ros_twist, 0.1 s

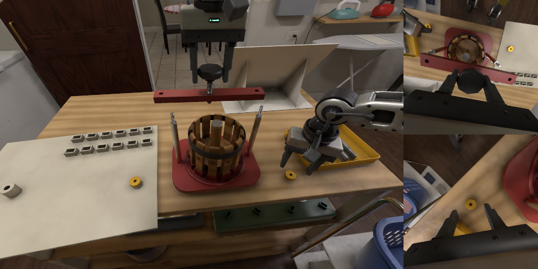R 433 -236 56, 0 0 -100, 29 96 0, 60. L 474 23 297, 0 1 -100, -17 99 0, 55. Base. Head 5 44. Camera 122 8 463, 71 7 -70, 10 -100 0

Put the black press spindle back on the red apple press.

right_twist: {linear: {x: 0.000, y: 0.000, z: 0.000}, angular: {x: 0.00, y: 0.00, z: 0.00}}
right_gripper: {position: 0.060}
left_twist: {linear: {x: -0.021, y: -0.056, z: -0.048}, angular: {x: 0.01, y: -0.02, z: 0.06}}
left_gripper: {position: 0.045}
cmd_vel: {linear: {x: 0.000, y: 0.000}, angular: {z: 0.00}}
head: {pan: 0.00, tilt: 0.00}
